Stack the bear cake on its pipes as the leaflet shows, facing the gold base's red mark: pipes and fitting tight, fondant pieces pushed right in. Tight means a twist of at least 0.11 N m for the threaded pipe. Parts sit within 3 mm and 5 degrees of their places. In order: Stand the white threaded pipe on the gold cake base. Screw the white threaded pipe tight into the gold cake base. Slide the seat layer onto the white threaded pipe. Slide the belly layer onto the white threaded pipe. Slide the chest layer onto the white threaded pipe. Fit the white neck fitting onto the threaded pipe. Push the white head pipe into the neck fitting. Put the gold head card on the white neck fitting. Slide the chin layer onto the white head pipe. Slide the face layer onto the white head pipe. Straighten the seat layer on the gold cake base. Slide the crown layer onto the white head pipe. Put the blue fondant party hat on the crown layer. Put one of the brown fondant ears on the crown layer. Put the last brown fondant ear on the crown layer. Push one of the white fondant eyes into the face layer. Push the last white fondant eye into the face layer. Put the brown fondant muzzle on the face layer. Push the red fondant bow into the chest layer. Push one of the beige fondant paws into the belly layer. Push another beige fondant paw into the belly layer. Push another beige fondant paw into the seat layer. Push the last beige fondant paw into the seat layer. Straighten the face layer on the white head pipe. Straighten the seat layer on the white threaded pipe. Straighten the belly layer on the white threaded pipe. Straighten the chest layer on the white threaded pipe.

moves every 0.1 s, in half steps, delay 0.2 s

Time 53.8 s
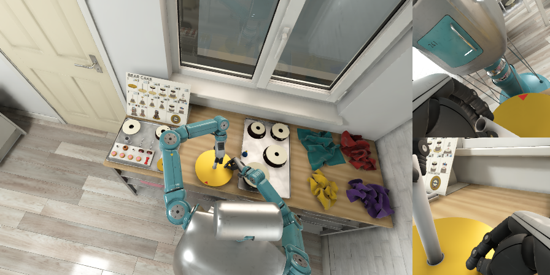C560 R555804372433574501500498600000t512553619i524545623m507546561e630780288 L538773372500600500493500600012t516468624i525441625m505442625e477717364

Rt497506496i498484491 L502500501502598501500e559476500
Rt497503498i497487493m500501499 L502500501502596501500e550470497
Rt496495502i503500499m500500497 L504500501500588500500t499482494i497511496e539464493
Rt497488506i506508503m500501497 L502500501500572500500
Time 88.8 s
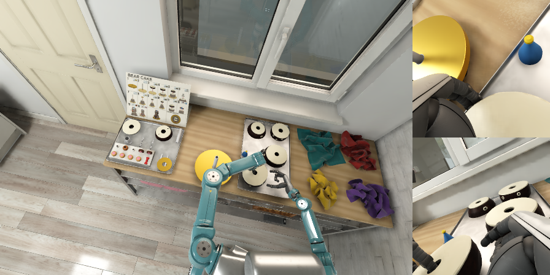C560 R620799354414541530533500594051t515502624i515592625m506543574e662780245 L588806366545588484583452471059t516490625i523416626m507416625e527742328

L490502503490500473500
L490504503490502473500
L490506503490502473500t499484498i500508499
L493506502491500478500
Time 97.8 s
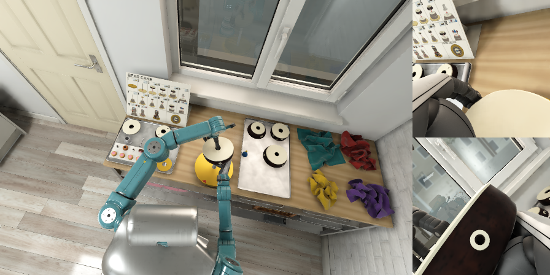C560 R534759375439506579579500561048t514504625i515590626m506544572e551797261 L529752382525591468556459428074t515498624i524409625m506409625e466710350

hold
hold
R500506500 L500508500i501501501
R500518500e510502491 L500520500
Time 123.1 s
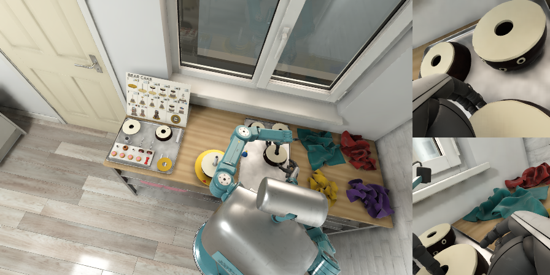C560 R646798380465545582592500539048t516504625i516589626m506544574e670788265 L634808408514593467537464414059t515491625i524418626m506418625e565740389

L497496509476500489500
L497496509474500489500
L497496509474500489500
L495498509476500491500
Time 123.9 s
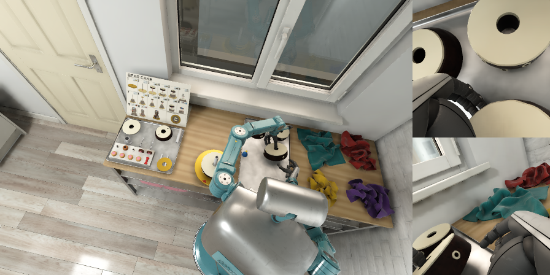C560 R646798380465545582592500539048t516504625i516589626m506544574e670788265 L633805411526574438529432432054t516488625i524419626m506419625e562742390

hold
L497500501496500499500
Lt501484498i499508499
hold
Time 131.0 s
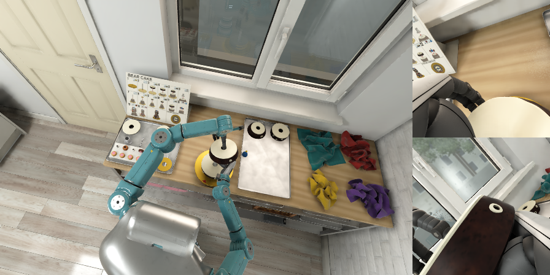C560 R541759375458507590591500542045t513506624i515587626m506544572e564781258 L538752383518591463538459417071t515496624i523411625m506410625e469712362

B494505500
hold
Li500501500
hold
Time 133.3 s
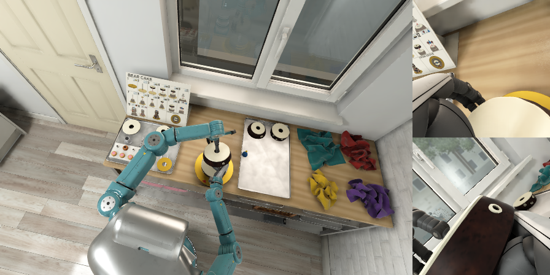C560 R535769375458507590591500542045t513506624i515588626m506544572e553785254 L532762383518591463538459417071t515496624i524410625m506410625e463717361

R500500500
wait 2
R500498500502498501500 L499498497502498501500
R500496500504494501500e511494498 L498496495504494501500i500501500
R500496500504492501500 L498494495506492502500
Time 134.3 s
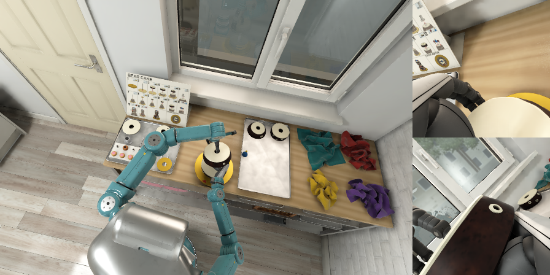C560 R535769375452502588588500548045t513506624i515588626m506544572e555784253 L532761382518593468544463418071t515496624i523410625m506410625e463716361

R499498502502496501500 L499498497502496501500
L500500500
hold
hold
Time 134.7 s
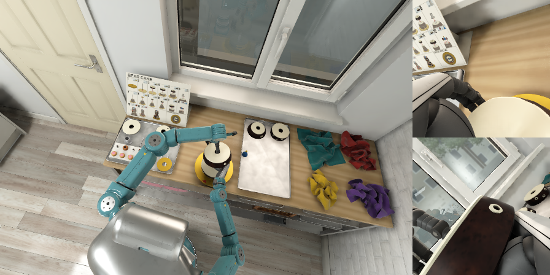C560 R535769375448500585585500552045t513506624i515588626m506544572e556784253 L531760382518594471549466420071t515496624i524410625m506410625e464716360

R498506499 L501508498i501501501
R496514499501502503500 L499514497501502503500
R498520499505502504500 L499520497505502504500i501501500
R498522499507500505500 L501520496507500505500
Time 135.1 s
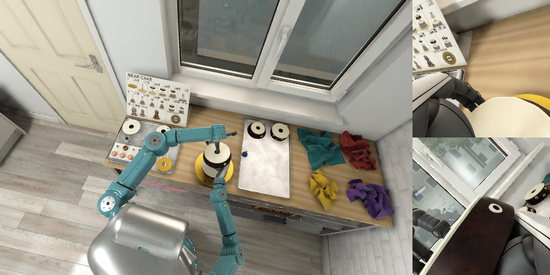C560 R535769375448500585585500552045t513506624i515588626m506544572e556784252 L531761382518594471549466420071t515496624i524410626m506410625e464716360

R497524501509500505500 L504522495509500505500
R499526502511500506500 L504522495509500505500i499501500
R497524501509500505500 L501520496509500505500
R497520501507500505500 L501516496507500505500i499501500
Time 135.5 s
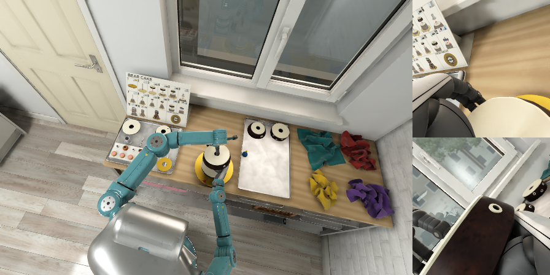C560 R535774375448493585585501552045t513506624i515588626m506544572e548789251 L532766381514596476549472418071t515496624i525411625m506410625e465718360

R498510499 L501508498
R497504501
hold
hold
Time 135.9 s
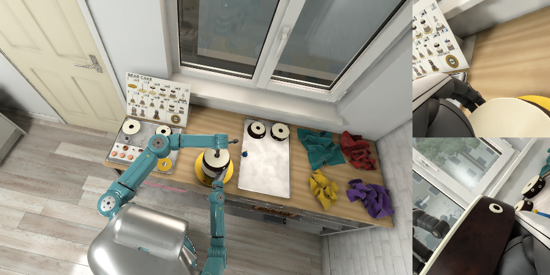C560 R535778375448488585585501552045t513506624i515588626m506544572e539793250 L532769381512597480550477417071t515496624i524411625m506411625e466719359

L497498501493500495500t500501501i500498500m500498500
L496498505486500491500t500504501i500494500m500496500
L495500509478500486500i500494500m500496500e478500513
L495500509472498484500t500496500i500503500m500503500
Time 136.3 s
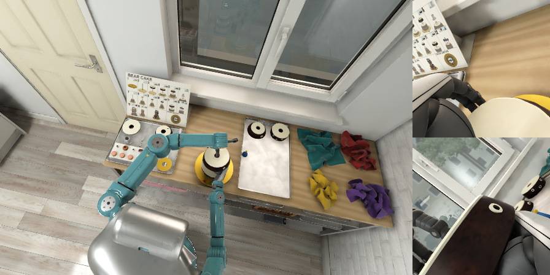C560 R535778375448488585585501552045t513506624i515588626m506544571e538793250 L532768381514596477549473417073t515497624i524410625m506410625e466719360

R499498502501500498500 L492500510470498483500t500497500i500504500m500505500
L492504512469500480500t500497500i500504500
R499500502502500501500 L491506514469500480500t500497500i500504500m500499500
R499502502 L492510516469500480500m500499500
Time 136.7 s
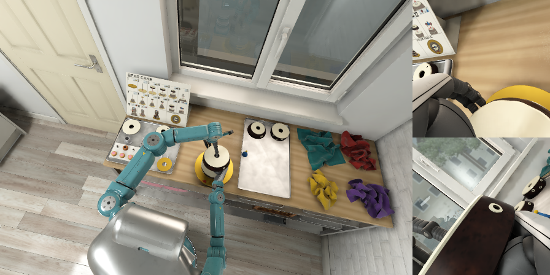C560 R535778375448488585585500552045t513506624i515588626m506544571e538793250 L531768382525587458546451426071t515496625i524410626m506411625e461721363

R499504502 L492512516471500481500t500500499i500499500m500501500
R497502503502502501500 L490514516471500481500t500498500i500501500m500503500
R497502503 L492514512472502484500t500494500i500503500m500506500
R497504501502500501500 L495516509476500485500t500492500i500505500m500506499
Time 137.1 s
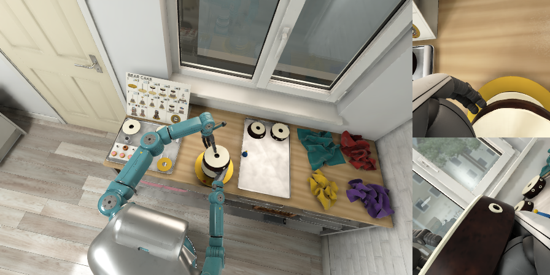C560 R535778375449487585586500552045t513506624i515588626m506544571e536793250 L530770385537571440537429439068t515494624i524412626m506411625e456725365

R498508499502500501500 L500516500483500490500t500499500i500501500m500501500
R501510496503500503500 L505516493489500494500t500503500m500498500
R507512487500500500500 L507514487
R514514478496500499500 L506514489
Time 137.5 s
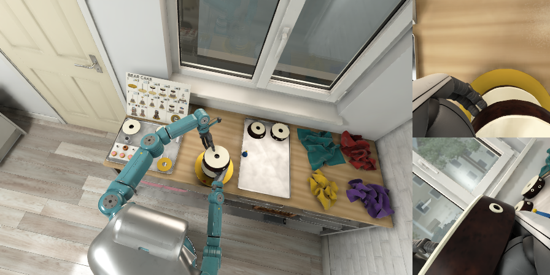C560 R535779375449485585586500551045t513506624i515588626m506544571e532794251 L529773385543556429529417452059t515489625i524415626m506415625e456730365

R519514471493500495500 L505514493
R520514467489500494500 L501516496
R520514467488500492500 L501516498502500501500
R520516469487500493500 L500514500
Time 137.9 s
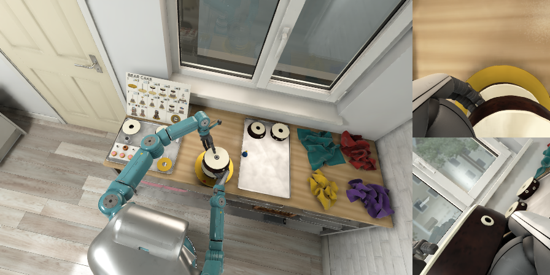C560 R538783370449489585586500551045t514506624i515588626m506544572e536795246 L530776383543555429529417453064t515492625i524413625m506413625e455732365

R520514469486500491500 L500512500502500501500
R518510468483500490500e568478471 L500512500
R516506472474498484500e584460479 L501510498504500501500
R514506478467498480500e594442493 L501510498i500502500m500501500
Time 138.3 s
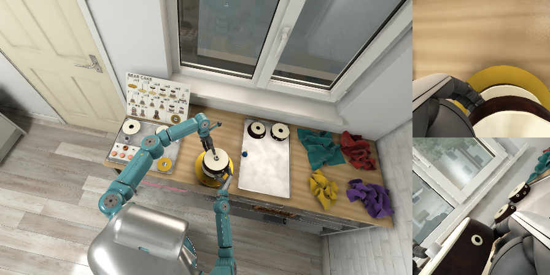C560 R543787362449502586586500551045t514506624i515588626m506544572e552792237 L530779383543556429529417452064t515492625i524413625m506413625e455734365

R510508484465500479500e585436507 L500510500503500503500
R505510491465500479500 L500514500
R501510498465498479500 L500514500502500501500
R500512500466498482500 L498514499t500503500i500499500m500497500
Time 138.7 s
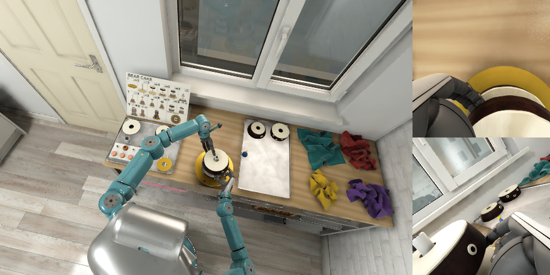C560 R545790359451531582586500551045t514506624i515588626m506544572e569780238 L530782383542559430531419450064t515492625i524413625m506413625e456735365

R501510498474500484500t502499500i500501500m500500501 L497510501502500501500
R502506494481500489500t502497500i500503500m500500502 L499508504t500503500
R503502492t502496500i500504500m500500502 L498504506i499501500
R507498492t502496500 L495500507
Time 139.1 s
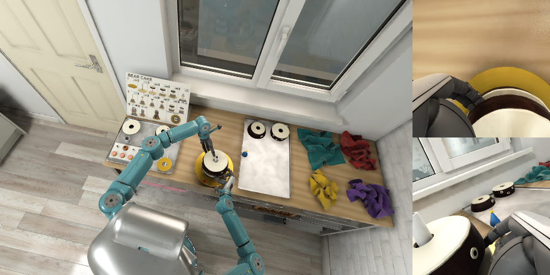C560 R545793358456552573586500551047t514505624i515589626m506544573e574773243 L530785384541559431531419449070t515495625i524410625m506411625e455736365

R505498491500500500500i500502500 L493498508
R505498491 L492496510
R506502489 L494496511m500501500
R506502489 L495498509i500502500
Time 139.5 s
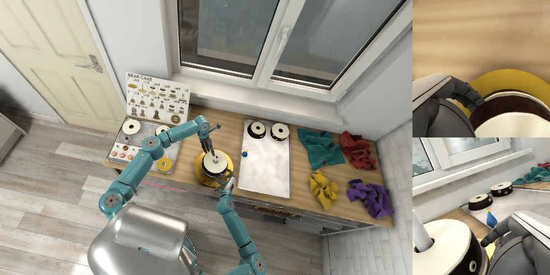C560 R546793356456553573586500552052t515501624i515592626m506544574e575772242 L529785385541559431531419449071t515496625i523410625m506410625e455736365

R505500493 L496500505i501500500
Re506492500 L499498504
hold
hold
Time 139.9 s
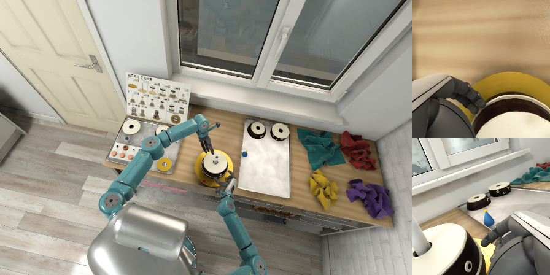C560 R548793354456553573586500551053t516501624i515593626m506544574e576772240 L528785387541559431531420449070t515496625i524411625m506410625e455736365

hold
hold
hold
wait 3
R497500501500502500500 L501502498500502500500
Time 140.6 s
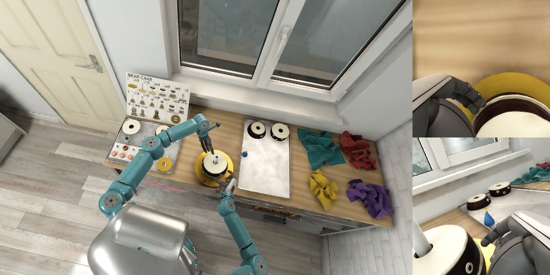C560 R547793354456553573586500551053t516501624i515593626m506544574e577771240 L528784387541559431531420449070t515496625i524411625m506410625e456736365

R493502502500504500500 L503502497500504500500
R490502503500506500500 L505502498500506500500
R492502504 L505500498
R495500507500502500500 L505500498500502500500
R499500508 L505500498
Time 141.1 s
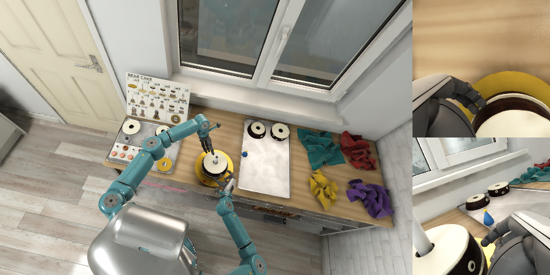C560 R546793355458553574587500549053t516501624i515593626m506544574e575773241 L529785386539559430529419448070t515496625i524411625m506410625e457736364

R501500509500498500500 L503500497500498500500
R502500507500494500500t500501500 L499500496500494500500
R504500506500492500500 L497500497500492500500
R505500504500492500500t500503501 L498500495500492500500
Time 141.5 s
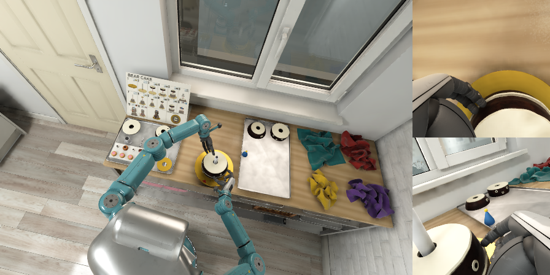C560 R546793356458553574587500549054t515500624i515593626m506544574e574773242 L530785386539559430529420448070t515496625i524411625m506410625e458735364

R505500504500494500500 L498500495500492500500
R505500504500496500500i500499500 L497502497e487496506
R504502499t500506500i500496500 L496502501498498499500
R506502494500498500500t501508501i501493501m500500498 L496500505
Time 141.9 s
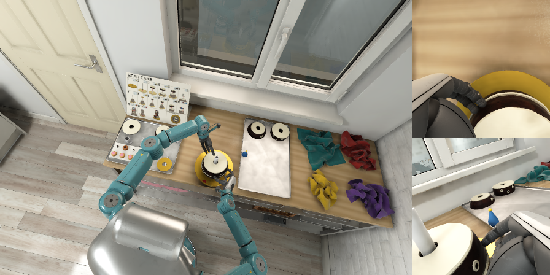C560 R547793357454553572584500554054t515500624i515593626m506544574e576771242 L529784385543560433532420450070t515496625i524411625m507410625e454736365

R505500491m500500497 L495500507m500501500
R505498493t500506500i500495500m500500497 L495500507
Rt500495499i499505499m500500502
R501500498 L499500504
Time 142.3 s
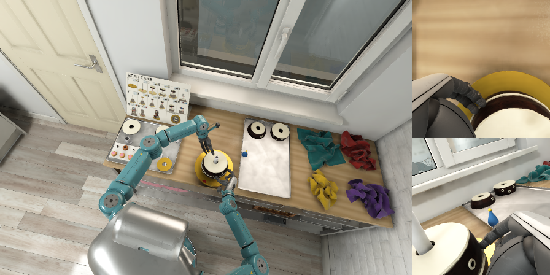C560 R548793356453553571583500555045t515506625i516587626m506544572e577770241 L528785386544559432532419450070t515496625i524411625m506411625e453736366

hold
Ri500502500
hold
R503496497 L497494501
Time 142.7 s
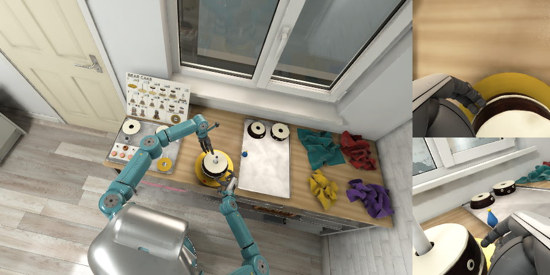C560 R548793355453553571583500555051t515502624i515592625m506544574e577770240 L528785387544559433533419451070t515496625i524411625m506411625e453736366

R505490493 L492490506t500498500i500503500m500503500
R505484491 L473488505504508495500t500496500i500505500m500505500
R506482489 L452492504510516491500
R503486492 L428502500515528486500t500499500i500501500m500501500
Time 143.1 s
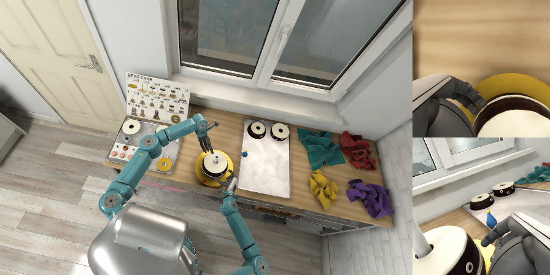C560 R549792354453553571583500555052t515501624i515592625m506544574e578770239 L527783387544559432532420450068t515495625i524413625m506412625e453735366

R503494497 L410512496521538482500t500493500i499504500m500503500
L400520500526546480500t500499500i500501500m500501500
L397522508531550479500t500494500i500504500m500504500
L406518513532550482500t500502500i500498500m500499500
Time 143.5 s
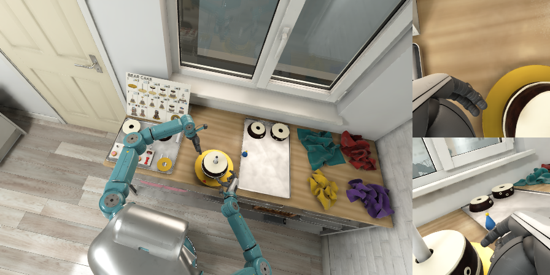C560 R550790353453553571583500555052t515501624i515592625m506544574e579769238 L510785387535564432510425434059t515490625i524417625m506416625e433737370

L415516518531548485500
L423512526532546488500e425490484
L427510531535546491500t500501500
L430508536538548494500
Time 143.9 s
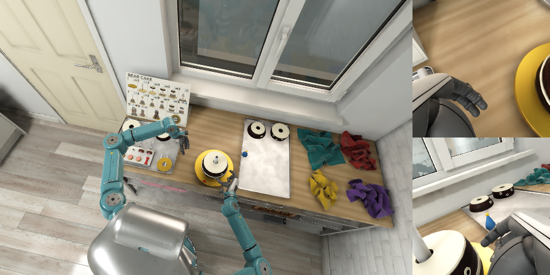C560 R550790353453553571583500555052t515501624i515592625m506544574e579768238 L490789391520576439474444421059t515490625i524416625m506416625e409739368

L433506544541550498500
L440504549542548500500
L449500554542546502500
L459496560540546506500
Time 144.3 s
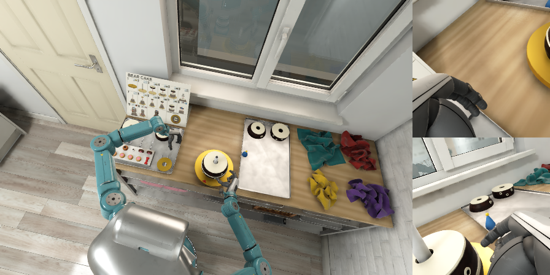C560 R550790353453553571583500555052t515501624i515592625m506544574e579768238 L473791402503593462441471424060t515491625i524416625m506416625e394737363

L469494563538542507500
L479494552530532506500
L490496535520520505500
L498498516
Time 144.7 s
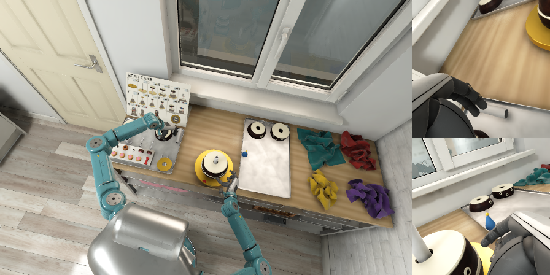C560 R550790353453553571583500555052t515501624i515592625m506544574e579768238 L465791414493599487423486438060t515491625i524416625m506416625e392736363

hold
hold
hold
L500500500500502500500 B502499499
B508496497
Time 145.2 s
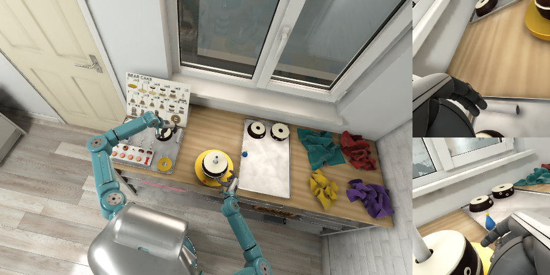C560 R550790353453553571583500555052t515501624i515592625m506544574e579768238 L465790417491599493419488442060t515491625i524416625m506416625e393736363

L502500501500500500500 B517491493
B525486489
B533482485
B540479483
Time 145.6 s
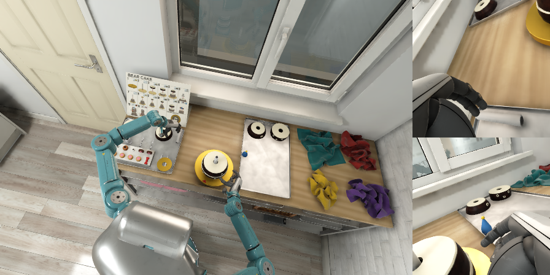C560 R556790354454553572584500554052t515501624i515592625m506544574e583769238 L472790419491599493418489444060t515491625i524416625m506416625e398736365

B546476480
B551473478
B554470476
B556469475
